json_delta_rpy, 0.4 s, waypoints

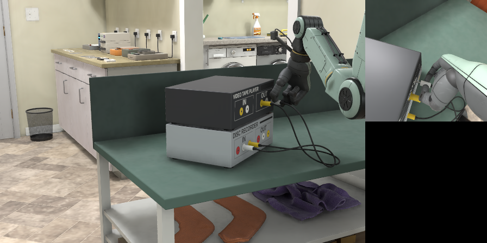R 535 -194 152, 27 52 -81, 14 -85 -50, 2, tips 24 40 129, 25 67 131, 8 54 76, -14 52 67. Base. Camera -369 1043 440, 72 -66 -22, -68 -73 -2

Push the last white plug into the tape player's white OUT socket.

{"arm": {"position": {"x": 6.2, "y": 1.5, "z": -0.9}, "rotation": {"roll": 0.0, "pitch": -0.1, "yaw": 0.0}, "grip": 0.00, "thumb": {"thumb_x": 0.5, "thumb_y": 5.2, "thumb_z": -2.0}, "index": {"index_x": 0.6, "index_y": -4.5, "index_z": -2.2}, "middle": {"middle_x": 0.0, "middle_y": -0.7, "middle_z": 0.6}, "ring": {"ring_x": 0.0, "ring_y": 0.1, "ring_z": 0.0}}}
